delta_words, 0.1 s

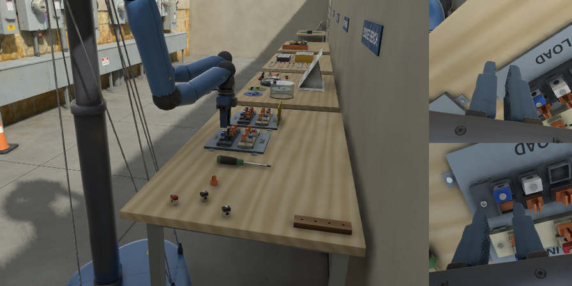R 47 466 1506, 0 100 0, 36 0 93, 29. L 50 465 1847, 0 100 1, 88 0 48, 14. Base. Camera 564, 0 34 94, 100 0 0

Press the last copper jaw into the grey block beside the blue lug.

R away 2 tipaway 0 L down 1 away 3 tipaway 0 B507535442
